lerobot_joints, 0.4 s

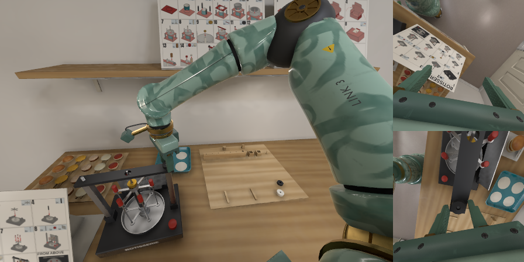R joints 133 13 -131 101 149 -71 160, 421 -74 1218, 0 0 -100, 98 18 0, 40. L joints 118 58 -94 41 145 -148 43, 450 601 1352, 0 0 -100, -1 100 0, 110. Torso joints 486. Base. Head -25 34. Camera 107 -37 1544, 76 -35 -55, -42 -91 0
{"right_j1.pos": 132.7, "right_j2.pos": 13.2, "right_j3.pos": -131.3, "right_j4.pos": 100.9, "right_j5.pos": 149.3, "right_j6.pos": -70.5, "right_j7.pos": 160.3, "right_grip.pos": 36, "left_j1.pos": 118.3, "left_j2.pos": 57.6, "left_j3.pos": -93.5, "left_j4.pos": 41.0, "left_j5.pos": 145.0, "left_j6.pos": -148.4, "left_j7.pos": 42.8, "left_grip.pos": 100, "t1.pos": 486.5, "forward.pos": 0.0, "left.pos": 0.0, "turn_left.pos": 0.0, "pan.pos": -24.7, "tilt.pos": 33.5}

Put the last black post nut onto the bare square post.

{"right_j1.pos": 129.5, "right_j2.pos": 16.4, "right_j3.pos": -125.2, "right_j4.pos": 100.4, "right_j5.pos": 146.8, "right_j6.pos": -77.3, "right_j7.pos": 142.6, "right_grip.pos": 36, "left_j1.pos": 118.3, "left_j2.pos": 57.6, "left_j3.pos": -93.6, "left_j4.pos": 41.0, "left_j5.pos": 145.0, "left_j6.pos": -148.4, "left_j7.pos": 42.8, "left_grip.pos": 100, "t1.pos": 486.5, "forward.pos": 0.0, "left.pos": 0.0, "turn_left.pos": 0.0, "pan.pos": -24.7, "tilt.pos": 33.5}
